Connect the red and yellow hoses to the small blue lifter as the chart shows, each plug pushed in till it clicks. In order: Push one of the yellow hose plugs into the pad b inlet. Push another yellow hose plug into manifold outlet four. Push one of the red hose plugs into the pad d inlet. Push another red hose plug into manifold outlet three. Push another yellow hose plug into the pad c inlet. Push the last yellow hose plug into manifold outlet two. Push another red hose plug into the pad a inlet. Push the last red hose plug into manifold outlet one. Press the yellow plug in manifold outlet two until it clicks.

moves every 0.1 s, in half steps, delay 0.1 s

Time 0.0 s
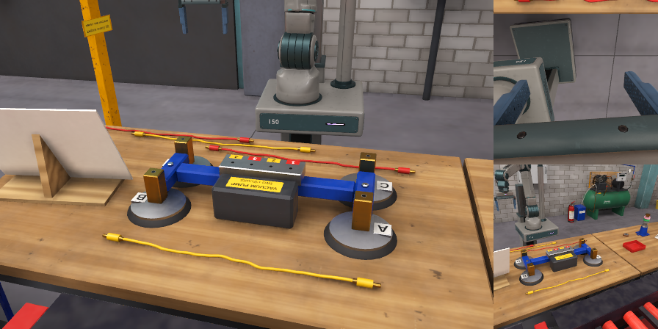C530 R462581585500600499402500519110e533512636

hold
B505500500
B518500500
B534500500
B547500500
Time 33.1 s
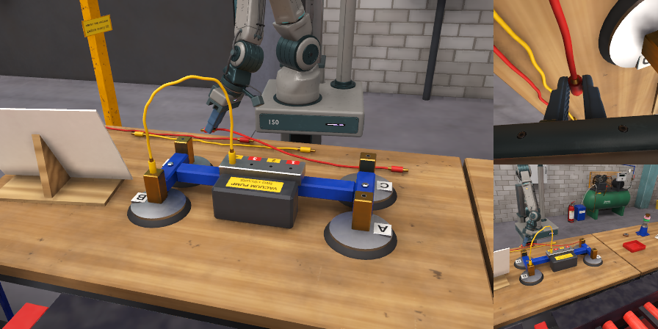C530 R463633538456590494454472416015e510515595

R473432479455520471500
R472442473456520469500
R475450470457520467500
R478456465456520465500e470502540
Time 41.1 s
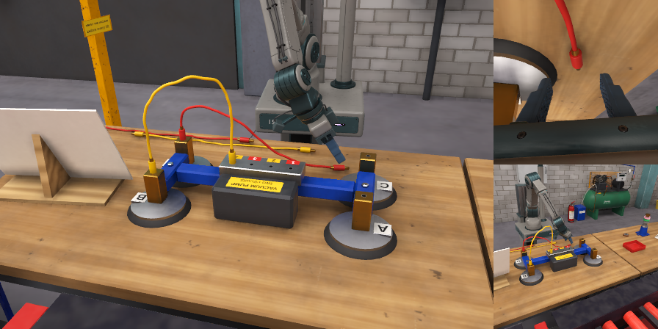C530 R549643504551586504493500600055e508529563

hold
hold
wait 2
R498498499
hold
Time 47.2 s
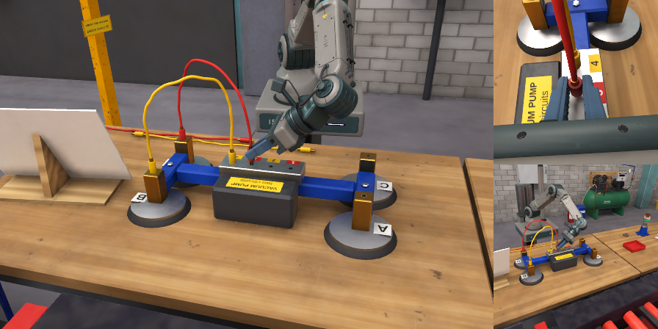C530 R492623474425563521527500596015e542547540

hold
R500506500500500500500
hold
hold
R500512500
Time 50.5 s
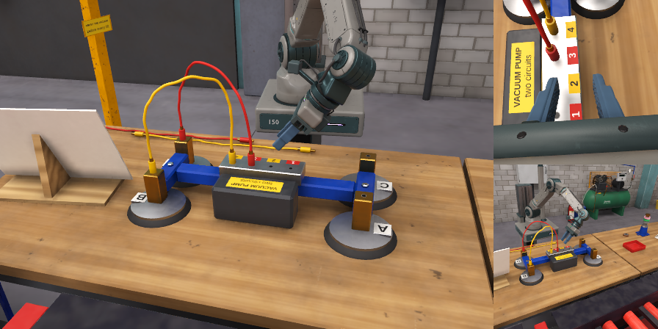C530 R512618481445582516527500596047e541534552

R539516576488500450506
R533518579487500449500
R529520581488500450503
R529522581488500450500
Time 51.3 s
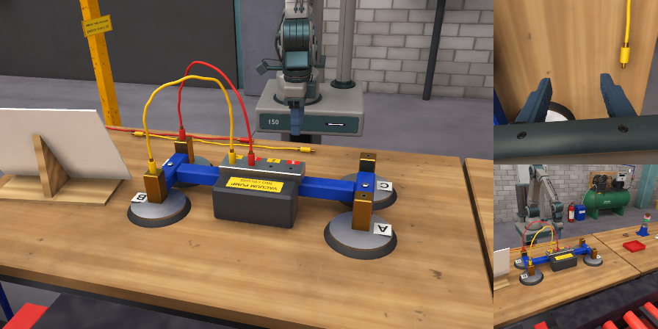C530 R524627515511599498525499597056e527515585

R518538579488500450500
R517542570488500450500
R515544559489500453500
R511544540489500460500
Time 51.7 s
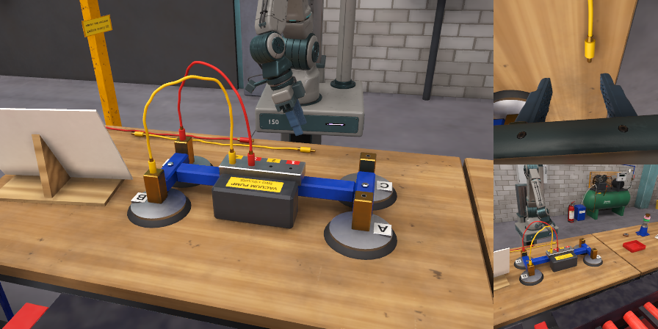C530 R528636530544589490525499597056e519515588

R510536521490500469500
R506526509493500478500
R503516502496500488500
R500508500499500494500
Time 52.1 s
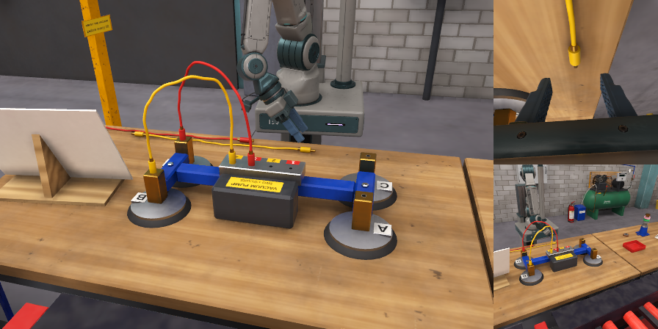C530 R529642533558580485525500597056e510519582

R500502500500500497500
hold
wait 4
R502502501
hold
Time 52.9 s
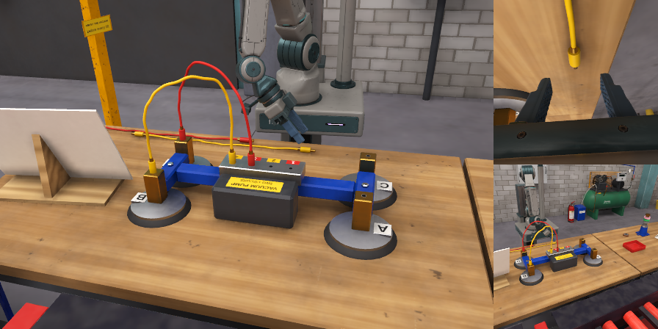C530 R529642533559579485525500597056e509519581

hold
hold
R503508500500502500484
R506520499
R506530499500504500500
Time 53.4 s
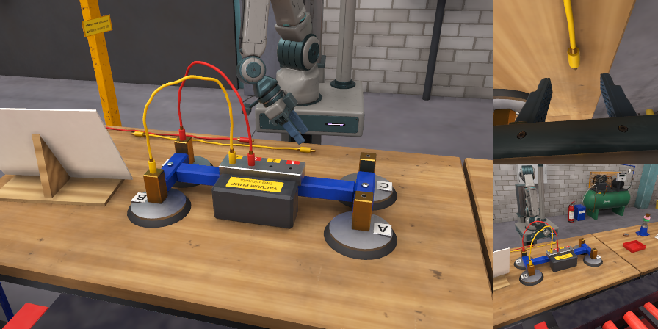C530 R530644533559579484526500597042e508520580

R506532499
R504530501e474518482
R502528501
R498522499
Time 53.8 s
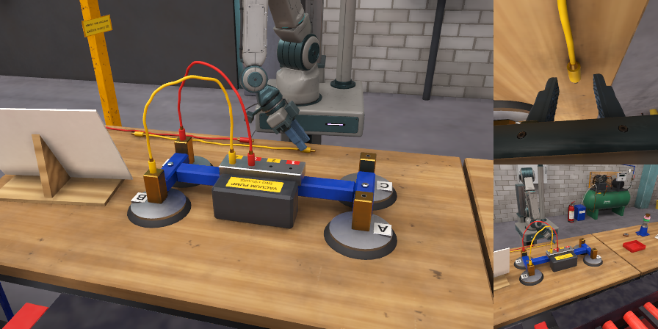C530 R531651533559579483527500596040e503524575

R498516499
R500510500
hold
hold
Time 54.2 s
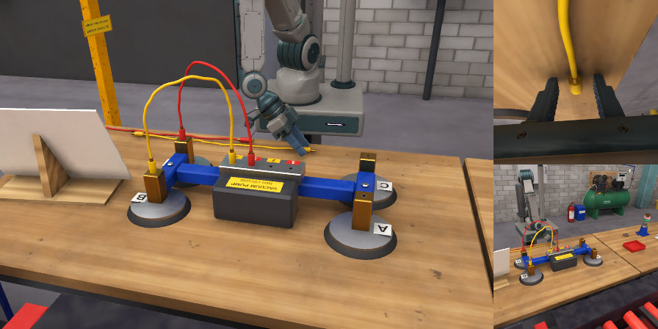C530 R530653532559579483527500596040e501525574

R500506500500500500460
hold
hold
hold
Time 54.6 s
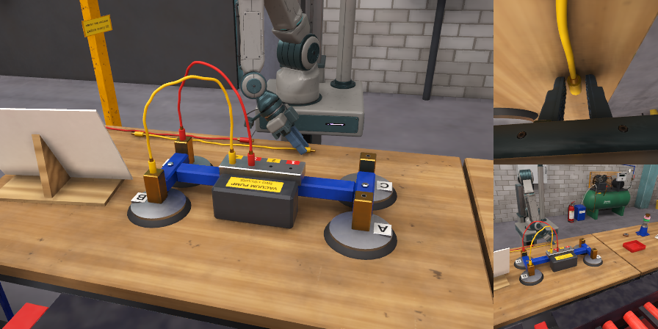C530 R530653533559579483527500596014e501525574

hold
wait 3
R503484495499500504500
R504460491496498509500
R509438480489494516500
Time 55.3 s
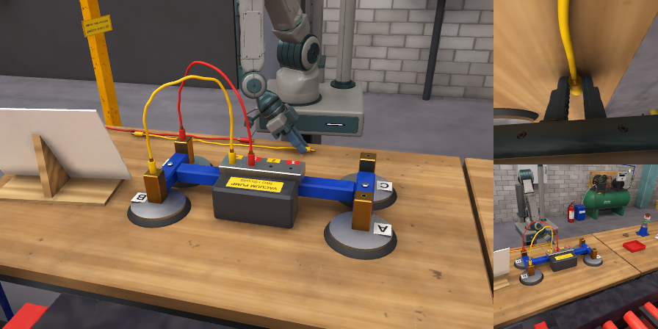C530 R530651532558580482527501596015e506522577

R512428465481490523500
R521432446477484533500
R526440435474480541500
R528446429476478544500
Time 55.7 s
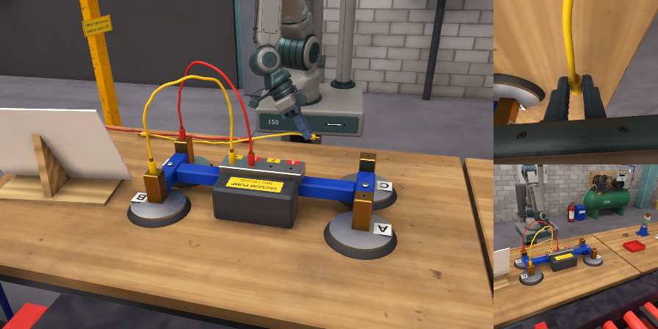C530 R534637523543587476516519597015e521514589

R528448429475478546500
R530452428477476547500
R531452431478476548500
R532456432481476548500
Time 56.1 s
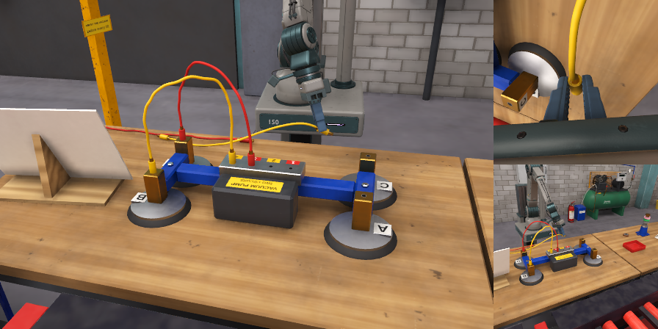C530 R540626508517592465490537592015e531512594

R533458435482476546500
R532464437485476550500
R533468435485476553500
R537474436487476557500
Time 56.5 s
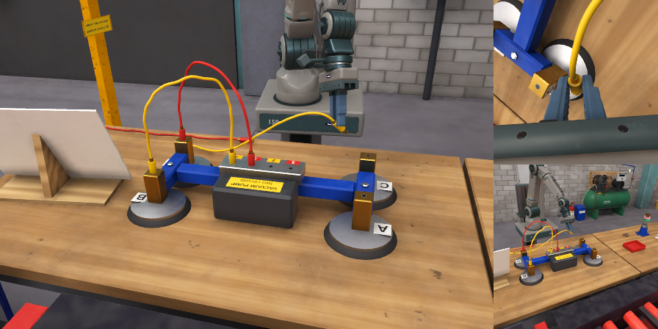C530 R548617495492589455460538583015e539513589

R541480438489478558500
R539490444490478559500
R534500451493480559500
R524510463495484553500
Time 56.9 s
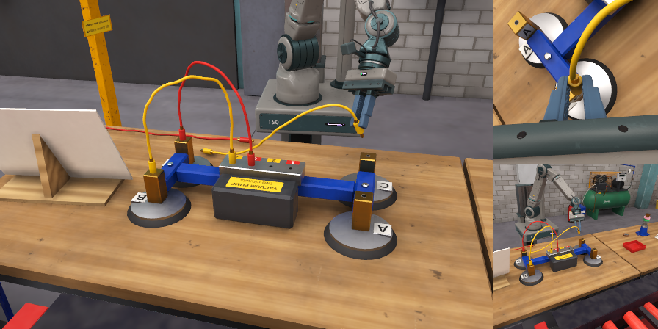C530 R557614482466577446434521572015e551519579

R514520476496488544500
R504520488497492532500
R500516493500494522500
R498510499499496512500
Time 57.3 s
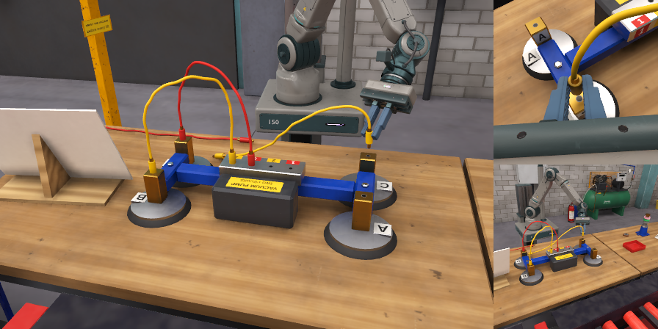C530 R560618478450563441425503566015e560524572

hold
hold
hold
R502506504
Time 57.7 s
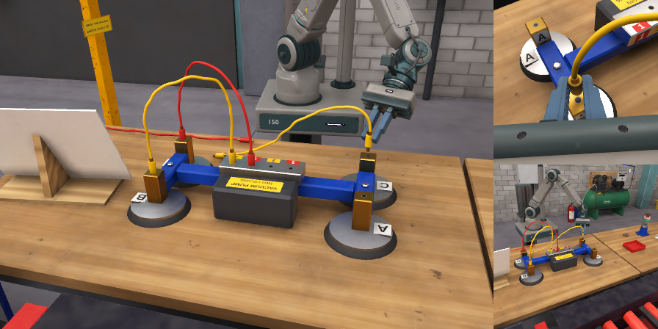C530 R560619478449561440424500565015e561524572

R505512506502500501500
R504514505
R500514503
R499514502
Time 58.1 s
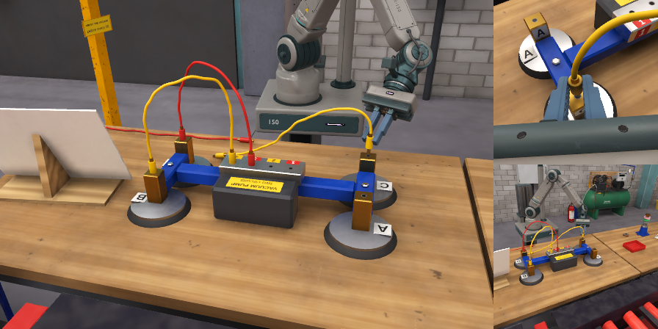C530 R560621478448561440424500565015e562525571

R500514500
R500512500
R500510500
hold
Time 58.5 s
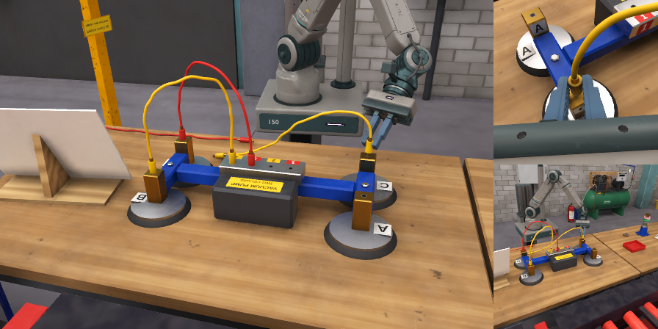C530 R560623478448561440424500565015e563526570

hold
hold
R500514500
R500520500
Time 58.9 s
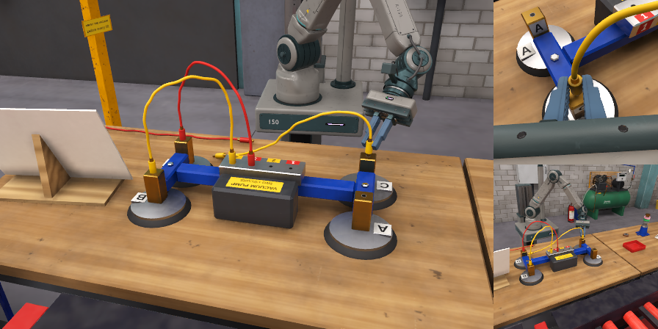C530 R560624478448561440424500565015e563527570

R500522500
R500526500
R500528500
R500524500
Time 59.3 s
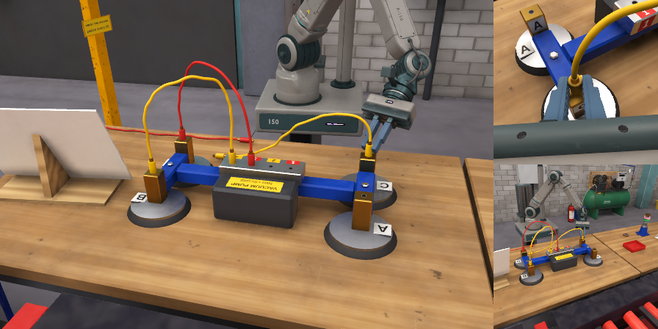C530 R560626478448560439424500565015e564528569

R500516500504500498500
R500508500
R500504500
R500498500
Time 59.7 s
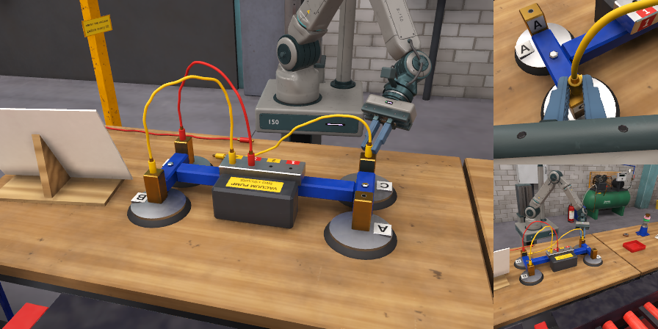C530 R560626478448560440424500565015e564527569

hold
hold
hold
hold
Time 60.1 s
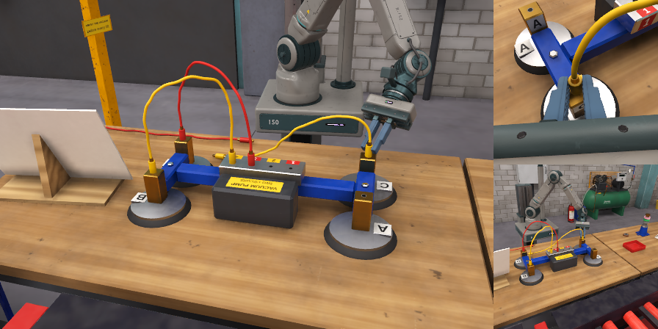C530 R560626478448561440424500565015e564527569

hold
hold
hold
R500498500500500500511
hold
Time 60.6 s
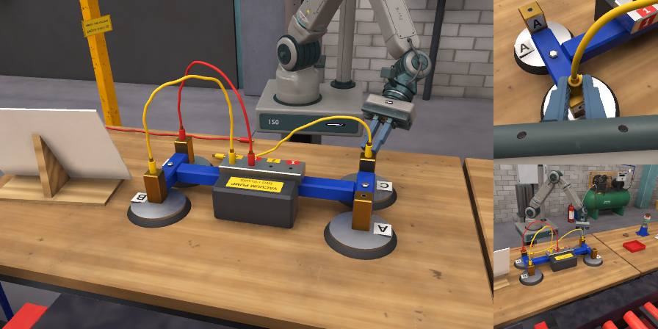C530 R560626478448561440424500565015e564527569

hold
hold
R503496507
R511486520502500501500
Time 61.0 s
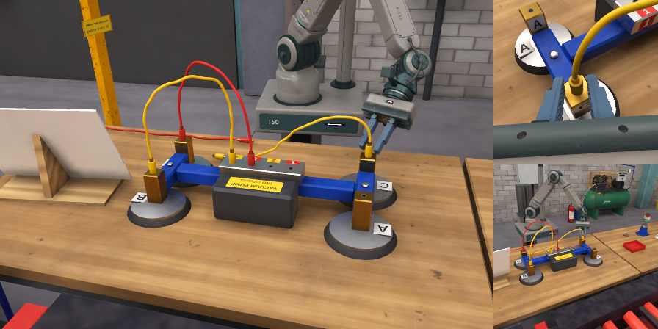C530 R560625478448561440424500565026e564527570

R518472537507496505506
R509460560519492511500
R487460574531488515509
R452474576543482518500
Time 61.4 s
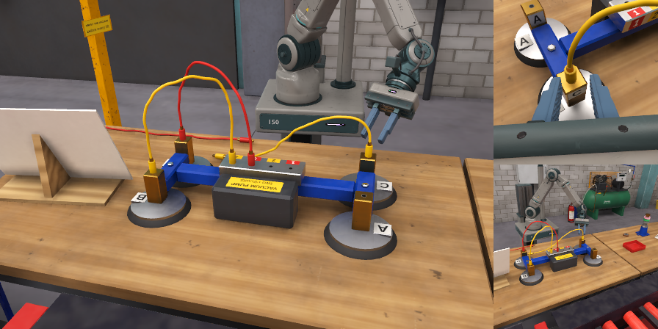C530 R563619488447564444422490561040e559521578

R421492567551476521508
R402506556554474521500
R395514549553474518505
R396516544553474515500
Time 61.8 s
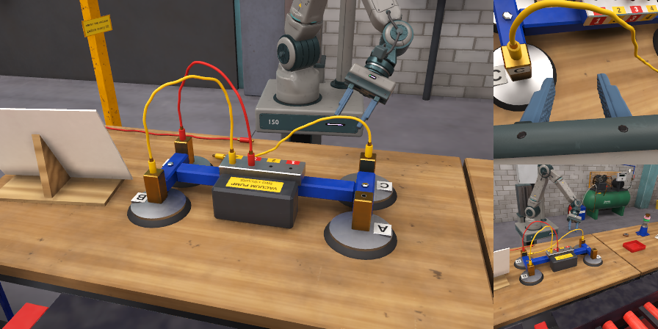C530 R546618501446574459417460538054e548516585

R395518542554472513500
R395518539554470511500
R396520537553468508500
R397520536553468505500
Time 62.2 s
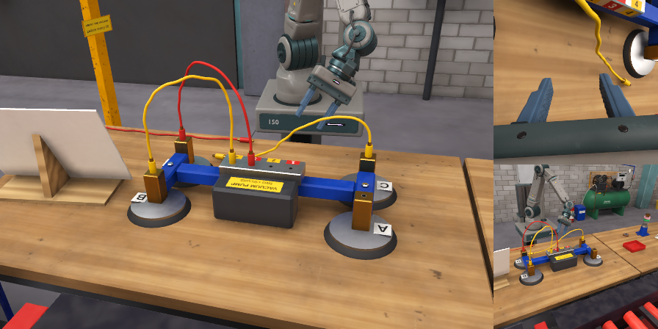C530 R524622510446581478417444500054e540514586

R397522533552466502503
R396524530552466499500
R397526533551466497500
R398528534551466494500
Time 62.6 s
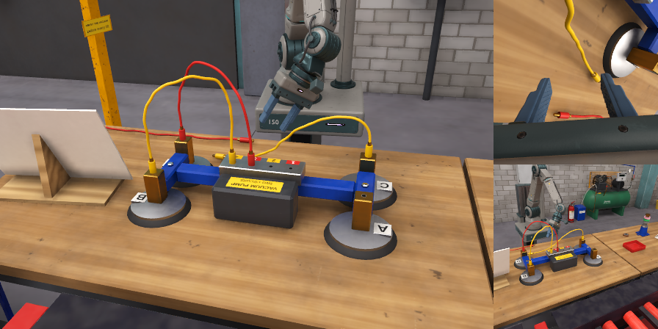C530 R501627517448586496422451460057e533516582

R399530532550466491500
R401534531548464490500
R409540529547466489500
R428544526541470487500
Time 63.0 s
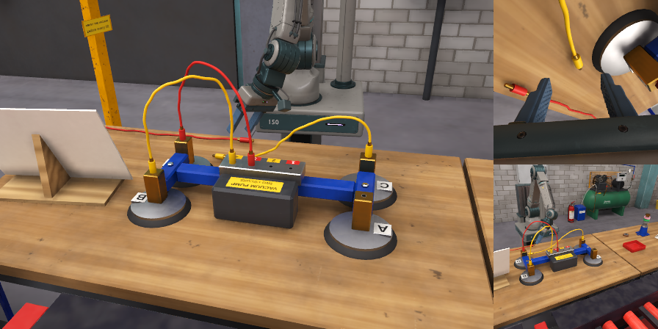C530 R480633524453587515435477428057e524520572

R451542517532476488500
R474534509521482490500
R489526505513490495500
hold
